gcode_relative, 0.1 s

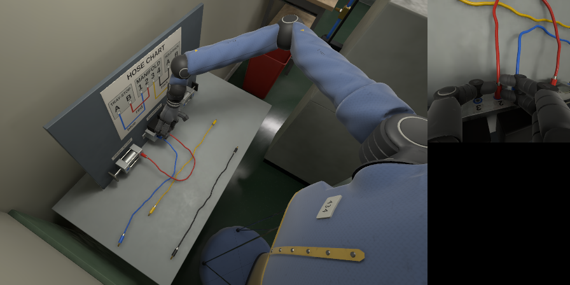R 750 -235 71, 1 34 -94, -1 94 34, 4, tips 0 -15 158, 15 10 161, -15 13 160. Base. Camera 383 208 1011, 13 -49 -86, -86 -49 15

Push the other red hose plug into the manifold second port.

G91 G1 X-11.2 Y0.9 Z-1.3 A0.0 B0.0 C0.3 S0.0
M100 (base) -0.3 0.0 0.0
